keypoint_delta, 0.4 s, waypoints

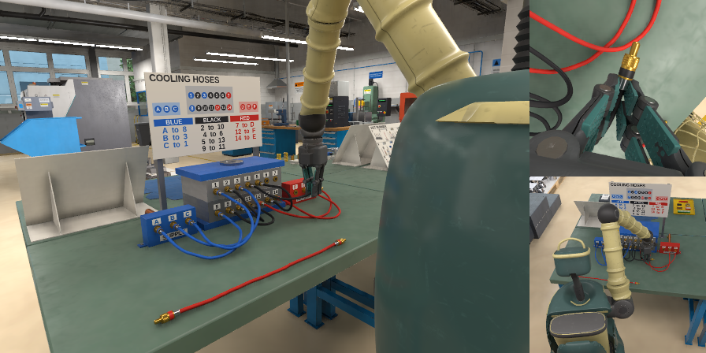R 151 267 1019, 2 100 3, 80 0 -60, 9. Base. Camera 391, -1 21 98, 100 3 0

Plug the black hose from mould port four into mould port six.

R472480517495500494497500518 B500500500
